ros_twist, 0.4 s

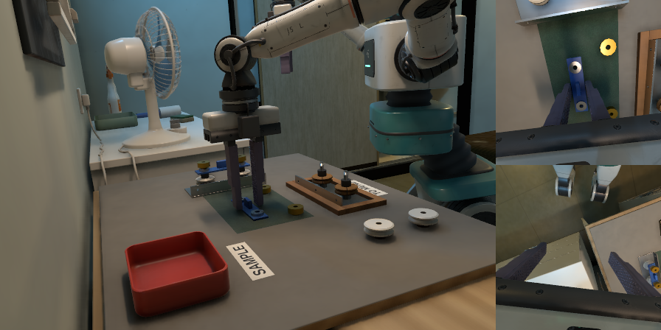R 372 8 253, 0 0 -100, 0 100 0, 128. L 425 503 33, 0 0 -100, -86 -51 0, 30. Base. Camera 295 1189 273, 17 -95 -24, -98 -16 -8

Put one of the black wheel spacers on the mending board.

right_twist: {linear: {x: 0.000, y: 0.000, z: 0.000}, angular: {x: 0.00, y: 0.00, z: 0.00}}
right_gripper: {position: 0.128}
left_twist: {linear: {x: -0.042, y: -0.009, z: 0.121}, angular: {x: 0.00, y: 0.00, z: 0.00}}
left_gripper: {position: 0.030}
cmd_vel: {linear: {x: 0.000, y: 0.000}, angular: {z: 0.000}}
